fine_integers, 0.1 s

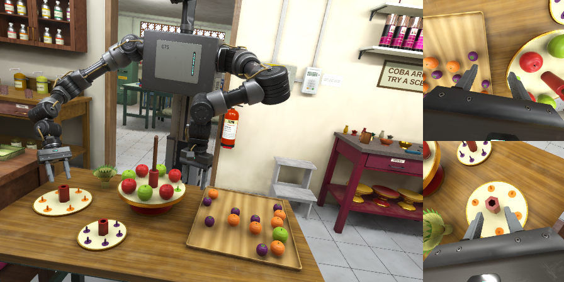R 501 -297 91, 32 56 -77, 86 -50 0, 46. L 432 226 170, 1 0 -100, -20 -98 0, 67. Base. Camera 1208 440 578, -94 -20 -29, -25 96 13
50115,-29687,9055,-23149,-13273,-8379,4627,43249,22611,16986,-31253,3105,-81,6713,0,0,0

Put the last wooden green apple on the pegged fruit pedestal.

50111,-29741,9037,-23153,-13270,-8378,4627,42797,28411,16294,-31249,3094,-56,6713,-16,1,-1
